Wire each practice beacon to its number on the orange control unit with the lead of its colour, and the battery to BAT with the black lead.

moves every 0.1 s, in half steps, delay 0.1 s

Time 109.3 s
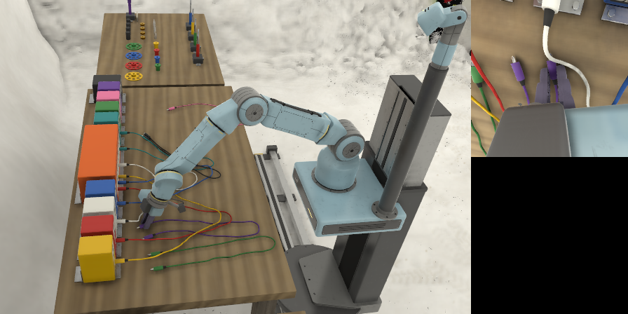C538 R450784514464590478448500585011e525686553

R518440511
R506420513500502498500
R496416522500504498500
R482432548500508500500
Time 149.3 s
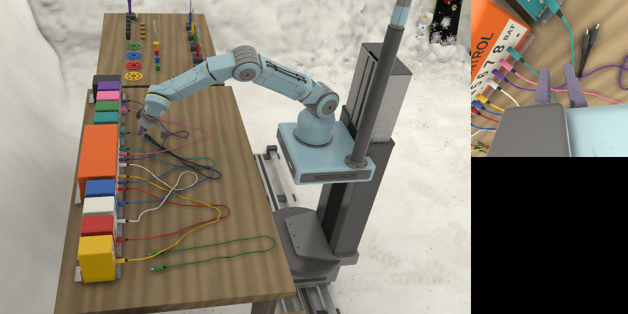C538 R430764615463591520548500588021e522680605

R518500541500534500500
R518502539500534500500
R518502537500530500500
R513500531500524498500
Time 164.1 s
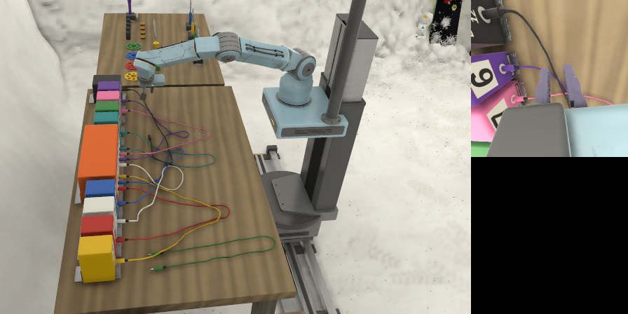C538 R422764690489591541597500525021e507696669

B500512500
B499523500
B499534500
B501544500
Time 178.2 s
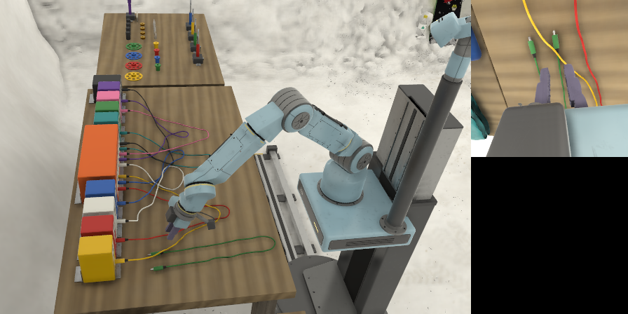C538 R470764485459590488473501596021e551667518

hold
hold
R492504487
R482510471
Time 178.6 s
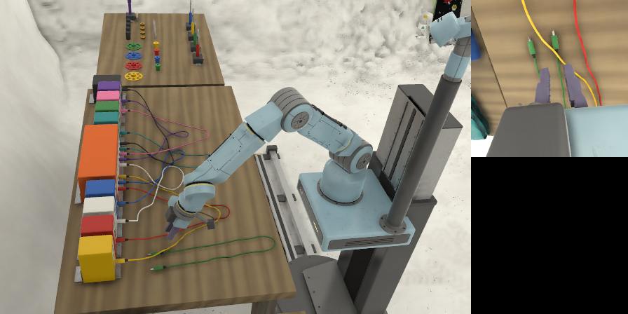C538 R470764485459590488473501596021e550668517

R470520450
R461524439500502500500
R463530439
R468536446
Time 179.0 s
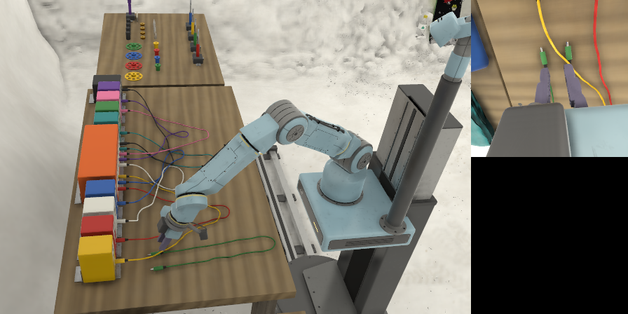C538 R464768473459590488473501596021e546680509

R477542468
R488546486
R493538503
R493528515
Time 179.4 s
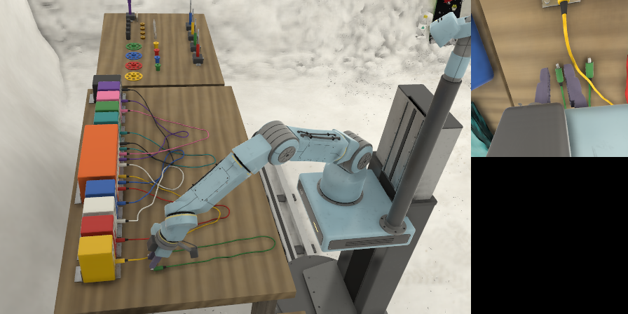C538 R459778467459590488473500596021e542689506

R491516529
R490506539
R487500544
R487500540
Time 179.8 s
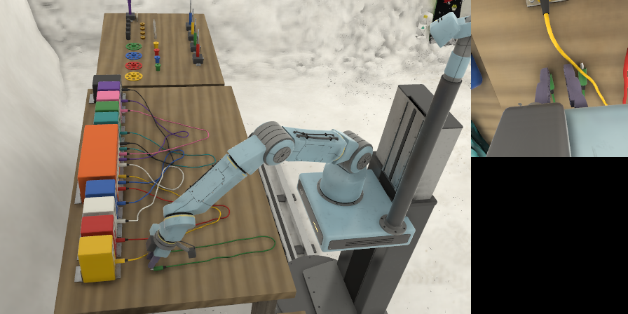C538 R457781474459590488473501596021e539688510

R490500539
R493500533
R495500519
hold
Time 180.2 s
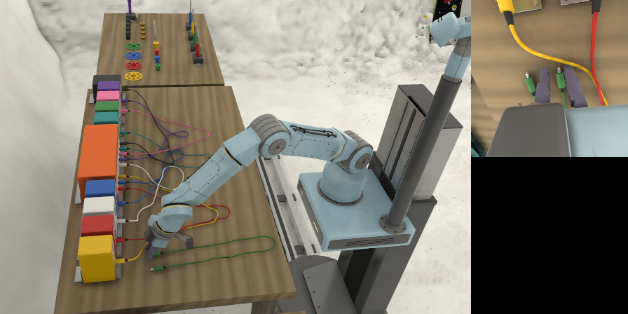C538 R455781482459590488473501596021e537687514

hold
R508506503
R513512506
R517514505
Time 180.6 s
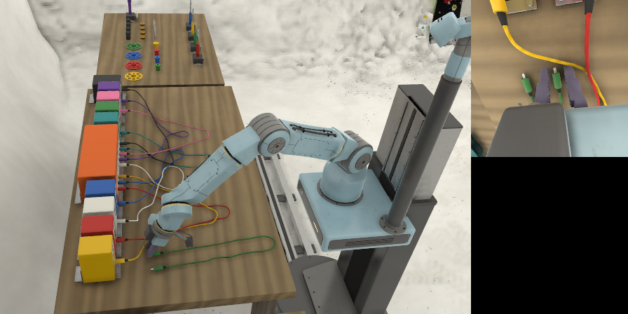C538 R456782482459590488473501596021e538686514

R519514505502502498500
R517510505
R515508505500500500500
hold
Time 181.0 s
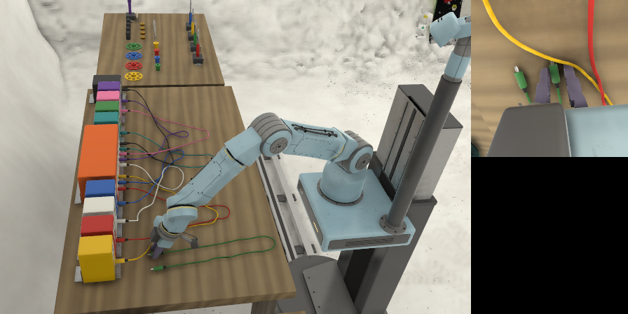C538 R460784484459591489474500597021e539685513

hold
hold
R500502500500500500479
hold
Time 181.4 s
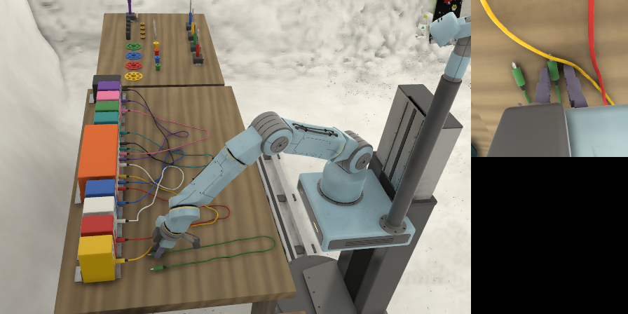C538 R461785484459591489474500597021e539685513

hold
hold
hold
hold
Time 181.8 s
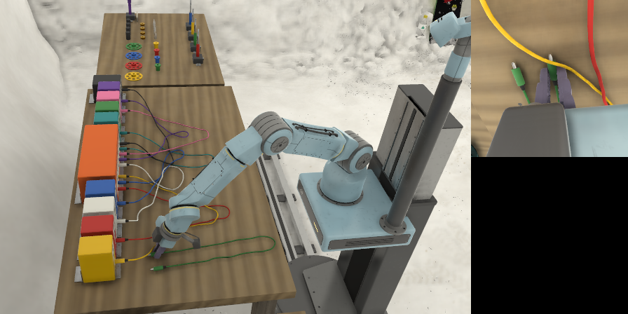C538 R461785484459591489474500597011e539685513

hold
hold
R514500502
R527494506
R529476509
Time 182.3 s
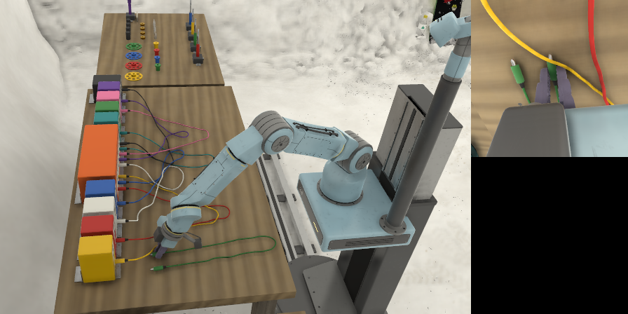C538 R464784484459591489474500597011e541683513

R523452508
R513428510
R500416514
R482426538500502500500
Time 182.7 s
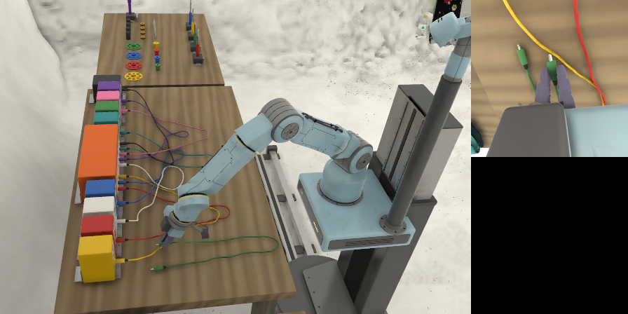C538 R466770487459591489474500597011e546672517

R470446562
R463470581500502498500
R459488591500504500500
R457500590500504500500
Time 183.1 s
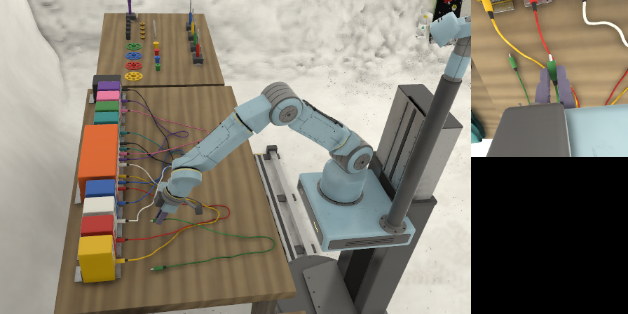C538 R460762501459591490476500597011e545668526

R457500592500504500500
R457500592
R456500594500504500500
R457500592500504500500
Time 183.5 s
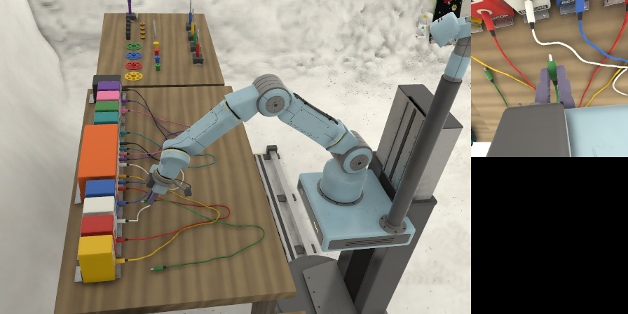C538 R449762523459591491479500598011e537671542

R457500592500504500500
R457500592
R457500592500504502500
R459500593
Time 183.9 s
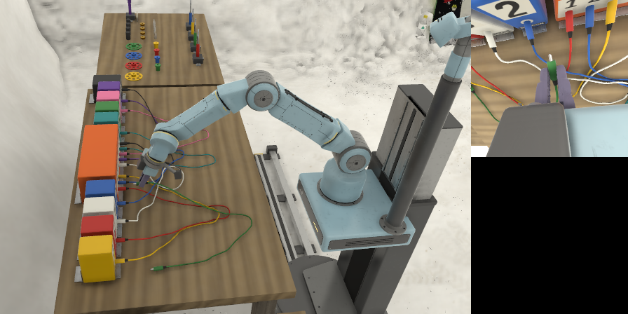C538 R440763544459591492481500598011e531675555

R459498593500504500500
R459500591
R460500585500504500500
R469500568
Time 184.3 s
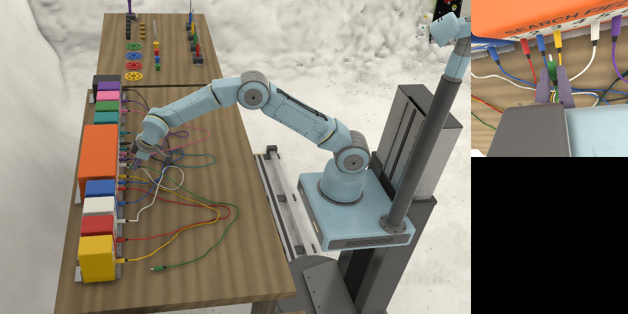C538 R431762561459591493483500599011e528681564

R479500543
R491500521
R497500508
hold
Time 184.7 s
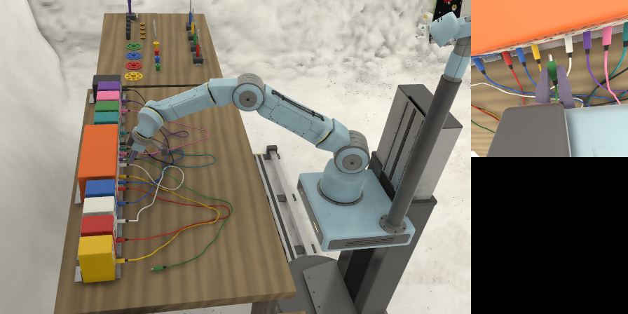C538 R428762570458591493484500599011e525686570

hold
hold
hold
R498520500
R496540499
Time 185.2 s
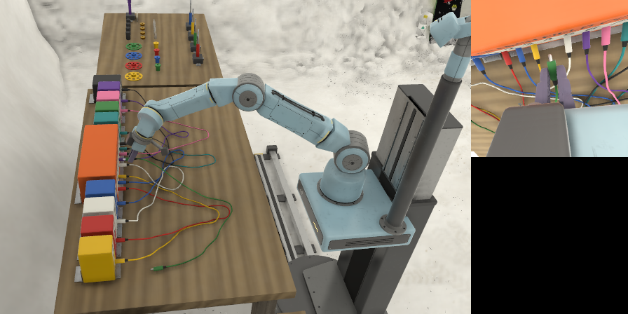C538 R427764570458591493485500599011e525687570

R492556497
R490556496
R482538497
R476516496
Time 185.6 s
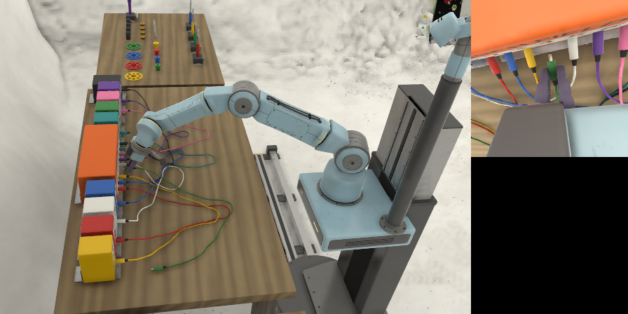C538 R426774569459591493485500599011e522693570

R476504496
R476502496
R476500496
R474500496
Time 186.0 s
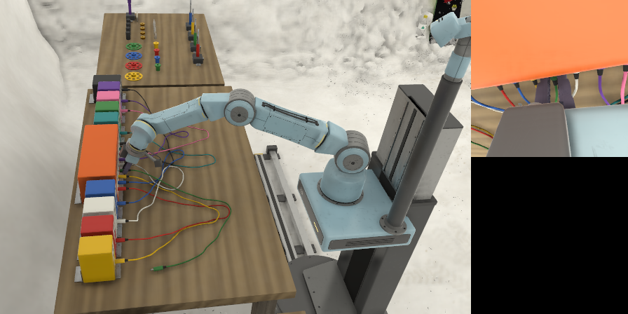C538 R421775569459591493485500599011e519700569

R476500496
hold
R492500499
R502500500
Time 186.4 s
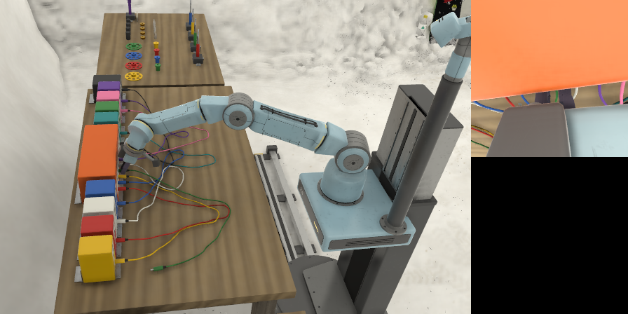C538 R420775568460591493485500599011e518703568

hold
R504500501500500502500
hold
hold
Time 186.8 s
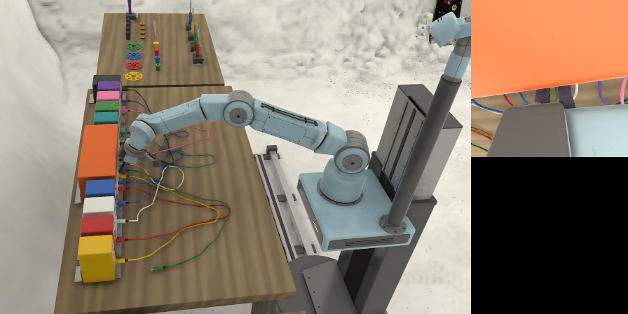C538 R420775568458590493484500599011e519701569

R504500501500500500510
R504500501500500500507
hold
hold
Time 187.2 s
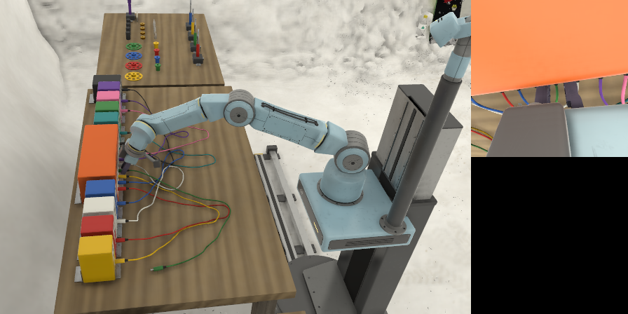C538 R421775568458590493484500599018e519701569

R502496500
R506484499
R515468496
R529452486500498498503
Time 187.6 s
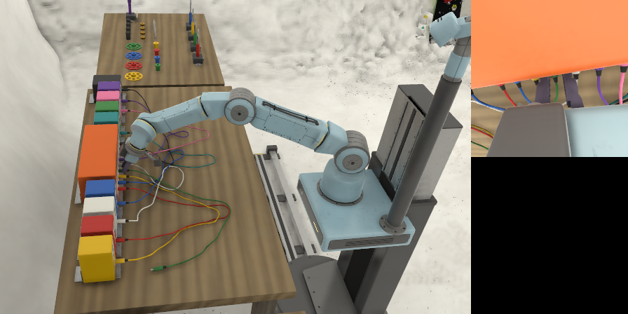C538 R422773568458590493484500599018e519699569

R539446472
R545462445500496500500
R547486423500496500500
R547500410500496500500
